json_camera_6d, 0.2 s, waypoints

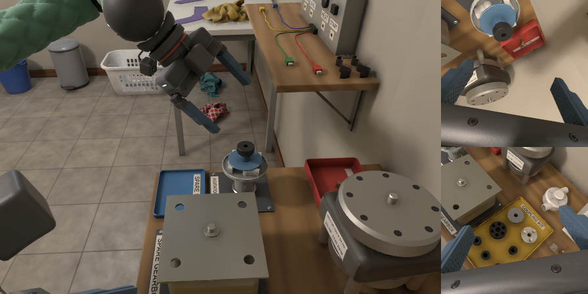R -35 131 237, 58 19 79, 80 2 -60, 110. L 13 -78 568, 68 59 43, 51 -81 30, 100. Camera 502, -2 -79 -61
{"right": {"position": [-0.035, 0.131, 0.237], "rotation": [0.127, -0.982, 0.141, 0.803, 0.018, -0.596], "gripper": 0.110}, "left": {"position": [0.013, -0.078, 0.568], "rotation": [-0.529, -0.016, 0.848, 0.510, -0.805, 0.303], "gripper": 0.100}}

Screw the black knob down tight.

{"done": true}
